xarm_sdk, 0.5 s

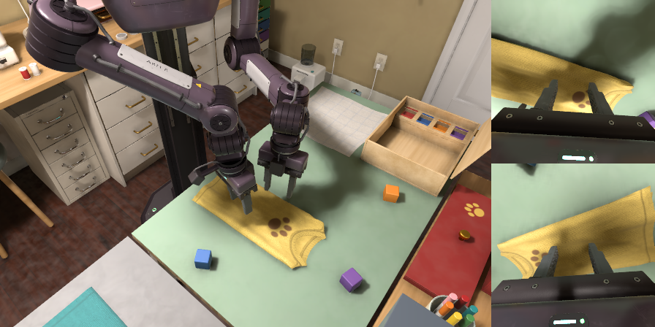R 464 59 69, 7 11 -99, -96 -26 -9, 50. L 458 164 69, 11 -10 -99, 71 71 1, 50. Base. Camera 978 -103 759, -66 23 -72, 33 94 -1
right.set_servo_cartesian([464.3, 59.5, 68.8, -174.6, 5.3, -74.5])
right.set_gripper_position(390)
left.set_servo_cartesian([457.8, 163.9, 68.7, 179.3, 8.6, 135.0])
left.set_gripper_position(385)
base.move(0.0, 0.0, 0.0)

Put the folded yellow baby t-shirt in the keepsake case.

right.set_servo_cartesian([490.5, 56.0, 69.7, -176.4, 5.8, -62.5])
left.set_servo_cartesian([443.5, 153.8, 69.5, 177.3, 6.6, 123.0])
base.move(0.0, 0.1, 0.0)
